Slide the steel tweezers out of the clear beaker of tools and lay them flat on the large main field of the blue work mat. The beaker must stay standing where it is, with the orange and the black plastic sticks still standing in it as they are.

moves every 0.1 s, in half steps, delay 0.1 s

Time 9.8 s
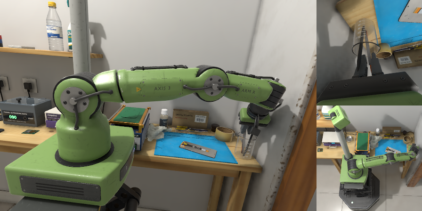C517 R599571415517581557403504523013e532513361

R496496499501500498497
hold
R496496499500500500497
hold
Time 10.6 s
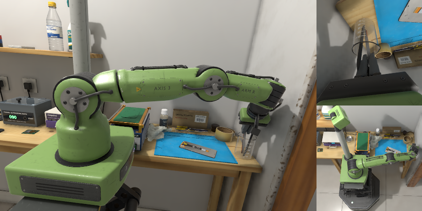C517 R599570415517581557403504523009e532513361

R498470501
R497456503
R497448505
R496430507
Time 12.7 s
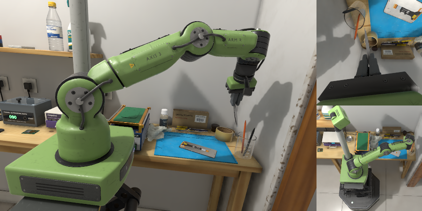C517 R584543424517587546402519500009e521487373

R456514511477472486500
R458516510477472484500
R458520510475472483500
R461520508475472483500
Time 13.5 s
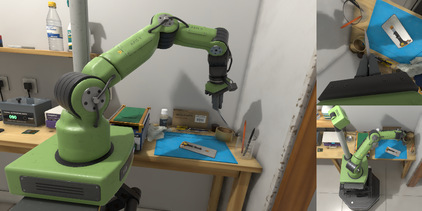C517 R567552428525594524419534451009e497479402

R469530508475472485500
R471530507475472483500
R471532507477472484500
R472532505477472484500
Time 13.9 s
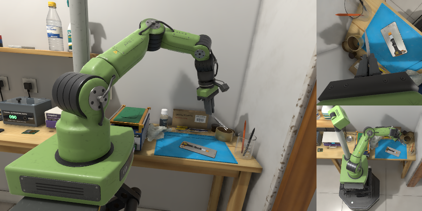C517 R561559430532594514435532431009e487483412

R476534504477472484500
R478536505477472484500
R480538505477472484500
R482538504477472484500
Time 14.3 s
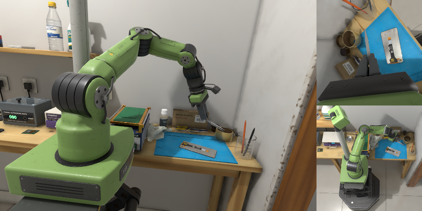C517 R557567432540591507455526415009e477490421

R487538503477472484500
R489540501477472484500
R491540502477472484500e460562533
R494542500477472484500
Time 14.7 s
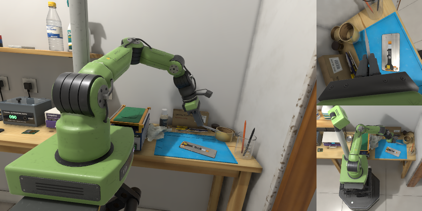C517 R554575432550587502476516404009e468500428

R496544501477472484500
R498546499479474484500
R499546498485482488500
R501544498493490494500
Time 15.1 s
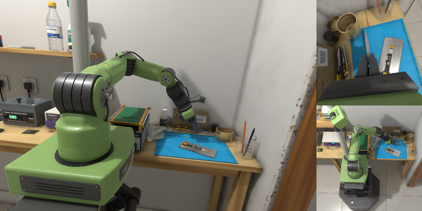C517 R554584433558581499494504400009e463510431

R501536498499496498500
R499528498
R496518499
R498512499
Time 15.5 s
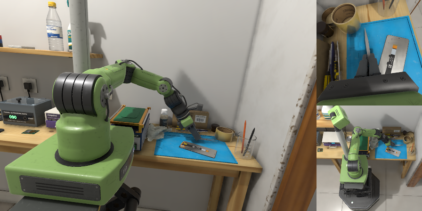C517 R554593432561580499498500400009e462518432

hold
hold
hold
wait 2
R498498499500500500511
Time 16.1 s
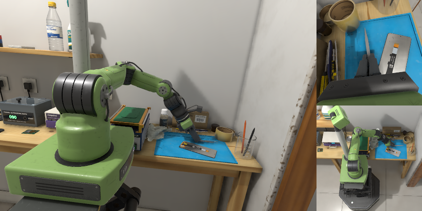C517 R554594433561579499498500400009e463519432

hold
hold
hold
R497488497
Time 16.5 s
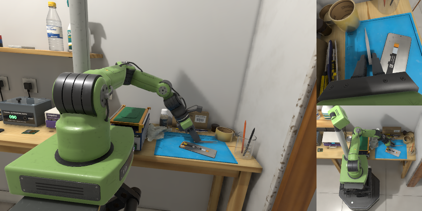C517 R554594433561580499498500400020e463519432

R494470498
R488450499500500506526
R482434499501500521500e518430486
R478424498500500531537
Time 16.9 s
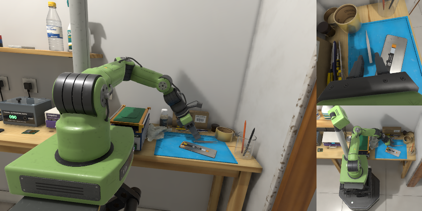C517 R552586433556583499498500400046e463510431

R475420500501500537500
R475426500502500533500
R480438497500500523500
R486460498500500515500
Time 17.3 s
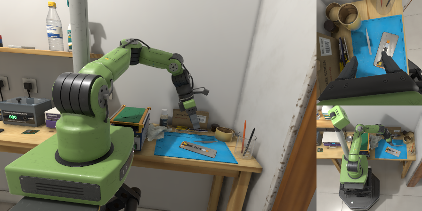C517 R548573433538592500498500400070e470496426

hold
hold
R499498498
hold
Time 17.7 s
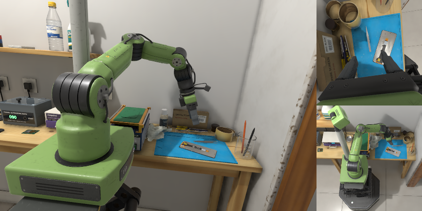C517 R547570433534594499498500400070e472492423

hold
hold
hold
hold
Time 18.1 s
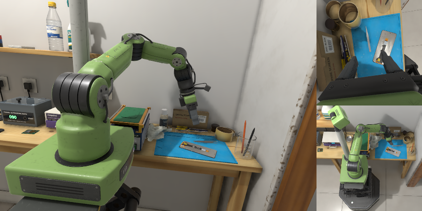C517 R547569433534594499498500400070e472492423

hold
hold
hold
hold
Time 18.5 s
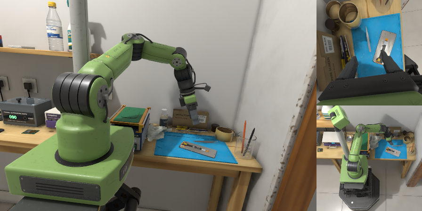C517 R547569433534594499498500400070e472492423

done
